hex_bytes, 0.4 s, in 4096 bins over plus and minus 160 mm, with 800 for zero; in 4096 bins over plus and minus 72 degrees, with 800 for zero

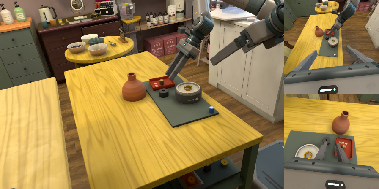R 77 474 958, -61 78 -15, -24 0 97, 39. L 248 284 677, -38 67 64, 86 0 51, 128. Camera 568, -6 51 86, 99 12 0

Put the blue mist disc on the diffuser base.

70836770E9028006C3B28800800800800800800000
